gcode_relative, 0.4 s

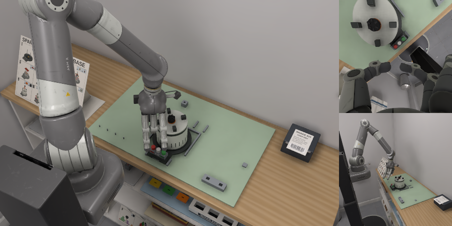R 411 -44 204, -5 7 -100, -82 -58 0, 20, tips 0 -23 157, 30 125 157, 0 20 160, -30 116 164. Base. Camera -338 -505 1197, 61 31 -73, 43 -90 -2

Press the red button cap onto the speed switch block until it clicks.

M2
